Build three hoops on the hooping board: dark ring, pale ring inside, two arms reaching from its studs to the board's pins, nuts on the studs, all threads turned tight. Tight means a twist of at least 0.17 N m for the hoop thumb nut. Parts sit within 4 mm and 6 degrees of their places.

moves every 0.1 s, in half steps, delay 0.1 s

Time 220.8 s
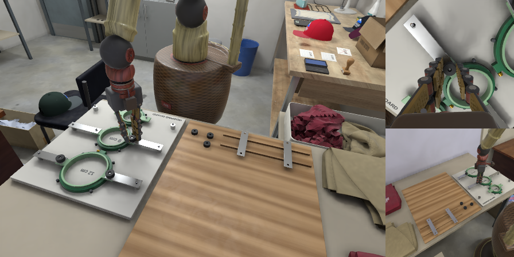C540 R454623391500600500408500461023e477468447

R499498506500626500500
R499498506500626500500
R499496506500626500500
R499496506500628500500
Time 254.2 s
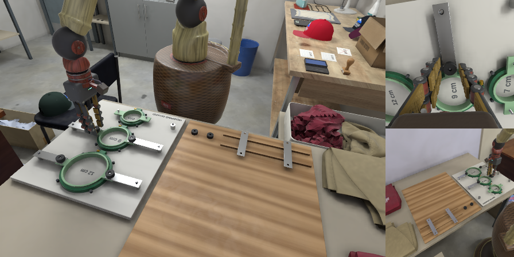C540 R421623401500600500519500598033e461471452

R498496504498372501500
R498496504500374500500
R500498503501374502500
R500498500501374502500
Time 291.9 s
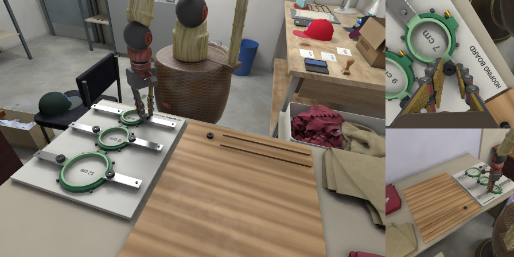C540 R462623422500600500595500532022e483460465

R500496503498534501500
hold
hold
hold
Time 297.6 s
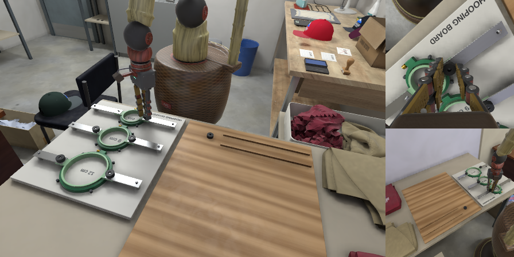C540 R461623422500600500540500409022e483461465

R500498503499630498500
R500498503500630500500
R500498503500630500500
R500498503499628498500
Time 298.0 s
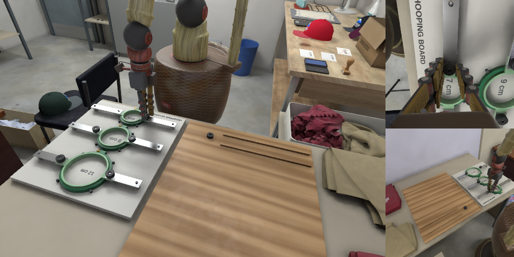C540 R461623422500600500444500417022e483461465

R500498503499628498500
R500498503499630498500
R500498503500630500500
R500498503500630500500
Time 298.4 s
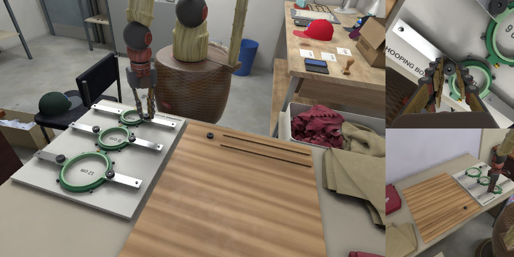C540 R461623422500600500402500480022e483461465

R500498503499630498500
R500498503499630498500
R500498503499630498500
R501498504500630500500
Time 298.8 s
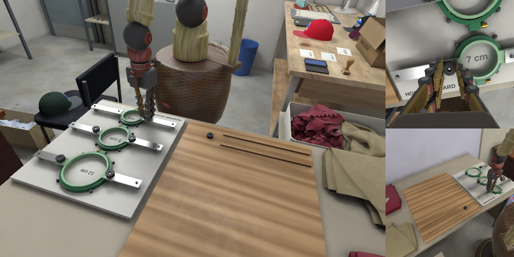C540 R461623422500600500423500564022e482461465

R501498504500630500500
R501498504499630498500
R501498504499630498500
R500498503500628500500
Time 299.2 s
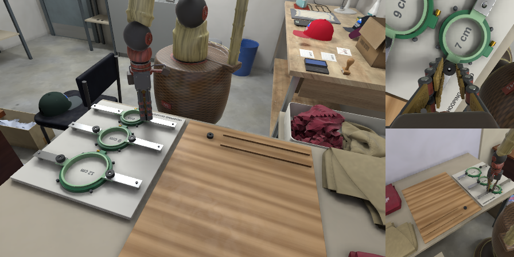C540 R461623422500600500514500599022e482460465

R500498503500628500500
R500498503500630500500
R500498503500630500500
R500498503500622500500
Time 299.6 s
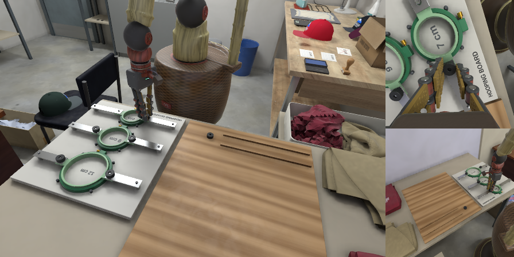C540 R462623422500600500586500551022e482461465

R500498503500580500500
hold
hold
R500498503498500501500
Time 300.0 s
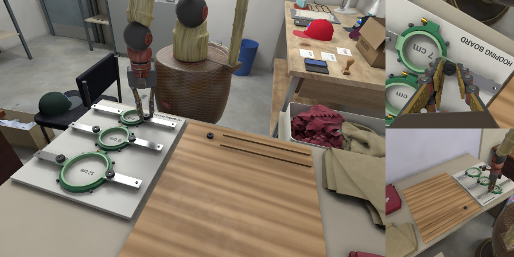C540 R462623422500600500598500518022e482461465

hold
hold
hold
R500498503500500500510
hold
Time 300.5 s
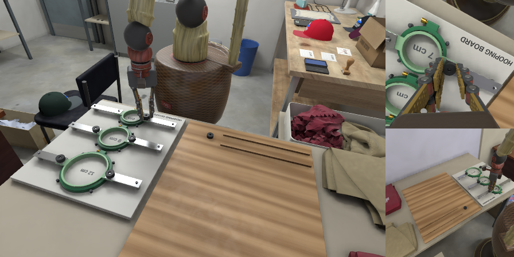C540 R462623422500600500598500518022e483460465

hold
hold
hold
hold
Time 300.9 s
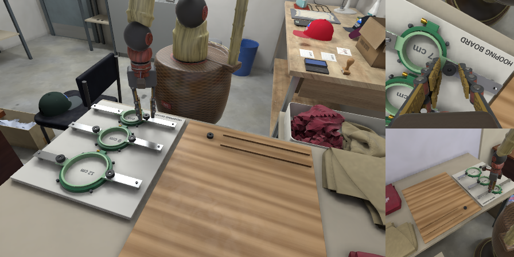C540 R462623422500600500598500518033e483461465

R500496503500472500500
R500496503500424500500
R500496503500388500500
R500498503500374500500
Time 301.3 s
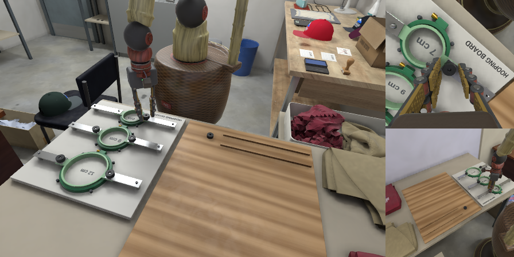C540 R462623422500600500582500557033e483460465

R500498503500370500500
R498498504500370500500
R498496504500370500500
R500496503500370500500
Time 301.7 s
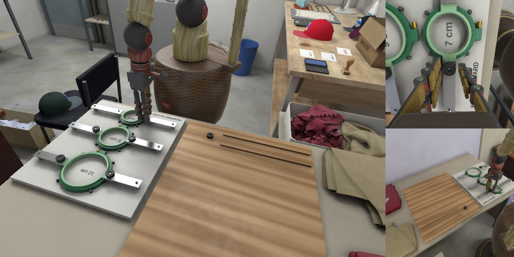C540 R461623422500600500506500600033e482461465

R498496501498370501500
R498498501498372501500
R500498503501372502500
R500498503501370502500
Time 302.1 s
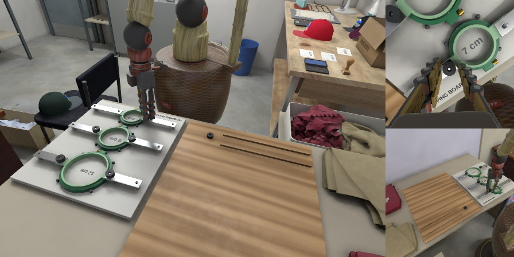C540 R461623422500600500426500568033e482461465

R498496501500370500500
R498496501500370500500
R498496501500372500500
R501498502500370500500
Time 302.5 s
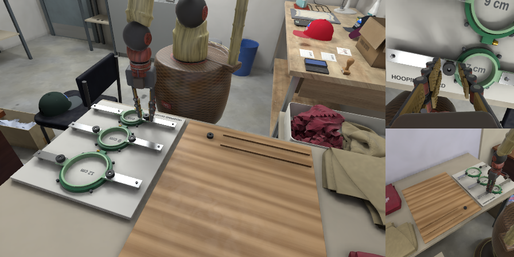C540 R461623422500600500401500484033e482461465

R501498502498370501500
R501498502498370501500
R500496503500372503500
R500496503501372502500
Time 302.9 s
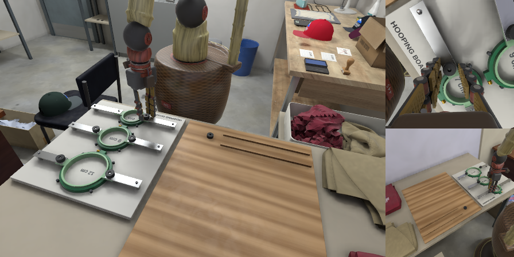C540 R461623422500600500450500413033e482461465

R501496502500370500500
R501498502500370500500
R500498503500370500500
R501498504500370500500
